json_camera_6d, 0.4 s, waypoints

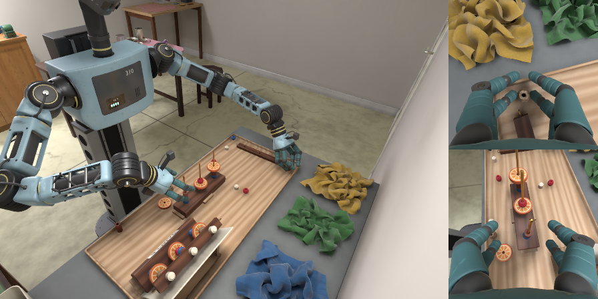R -144 115 830, 45 30 84, 71 46 -54, 77, tips 19 -47 131, 19 46 131, -19 47 131, -19 -47 131. L 271 65 1042, 39 92 7, -79 37 -49, 12, tips 19 15 130, 19 -13 129, -19 -18 131, -19 19 131. Base. Camera 736, 2 -78 -63
{"right": {"position": [-0.144, 0.115, 0.830], "rotation": [0.546, -0.838, 0.008, 0.708, 0.456, -0.539], "gripper": 0.077, "thumb": [0.019, -0.047, 0.131], "index": [0.019, 0.046, 0.131], "middle": [-0.019, 0.047, 0.131], "ring": [-0.019, -0.047, 0.131]}, "left": {"position": [0.271, 0.065, 1.042], "rotation": [0.478, -0.133, -0.868, -0.789, 0.370, -0.491], "gripper": 0.012, "thumb": [0.019, 0.015, 0.130], "index": [0.019, -0.013, 0.129], "middle": [-0.019, -0.018, 0.131], "ring": [-0.019, 0.019, 0.131]}, "base": [0.000, 0.000, 0.000]}

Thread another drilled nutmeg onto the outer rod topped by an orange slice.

{"right": {"position": [-0.193, 0.109, 0.795], "rotation": [0.676, -0.727, -0.123, 0.478, 0.559, -0.677], "gripper": 0.077, "thumb": [0.019, -0.047, 0.131], "index": [0.019, 0.047, 0.131], "middle": [-0.019, 0.047, 0.131], "ring": [-0.019, -0.048, 0.131]}, "left": {"position": [0.228, 0.041, 1.007], "rotation": [0.473, -0.131, -0.871, -0.794, 0.366, -0.486], "gripper": 0.015, "thumb": [0.019, 0.017, 0.131], "index": [0.019, -0.017, 0.131], "middle": [-0.019, -0.017, 0.132], "ring": [-0.019, 0.017, 0.131]}, "base": [0.000, 0.000, 0.000]}
